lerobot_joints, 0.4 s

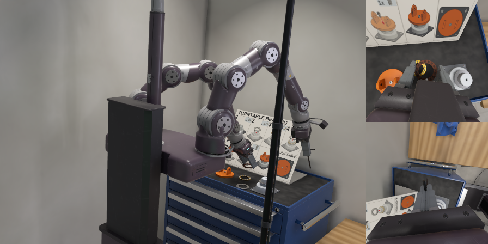R joints 20 16 30 94 1 17 -128, 499 -347 216, 35 -12 -93, -90 -32 -30, 4. L joints -34 43 28 89 36 -17 -20, 514 -72 88, 55 -17 -82, -28 -96 1, 56. Torso joints 914. Base. Camera -1048 -1006 701, 73 64 -24, 67 -74 6
{"right_j1.pos": 19.8, "right_j2.pos": 16.2, "right_j3.pos": 30.5, "right_j4.pos": 94.4, "right_j5.pos": 0.5, "right_j6.pos": 17.0, "right_j7.pos": -128.0, "right_grip.pos": 4, "left_j1.pos": -34.0, "left_j2.pos": 43.0, "left_j3.pos": 27.6, "left_j4.pos": 89.0, "left_j5.pos": 35.7, "left_j6.pos": -16.9, "left_j7.pos": -19.8, "left_grip.pos": 60, "t1.pos": 913.6, "forward.pos": 0.0, "left.pos": 0.0, "turn_left.pos": 0.0}

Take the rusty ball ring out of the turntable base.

{"right_j1.pos": 19.9, "right_j2.pos": 16.2, "right_j3.pos": 30.5, "right_j4.pos": 94.4, "right_j5.pos": 0.5, "right_j6.pos": 16.9, "right_j7.pos": -128.1, "right_grip.pos": 0, "left_j1.pos": -19.7, "left_j2.pos": 38.5, "left_j3.pos": 35.0, "left_j4.pos": 87.0, "left_j5.pos": 14.0, "left_j6.pos": -16.1, "left_j7.pos": -7.9, "left_grip.pos": 55, "t1.pos": 913.6, "forward.pos": 0.0, "left.pos": 0.0, "turn_left.pos": 0.0}
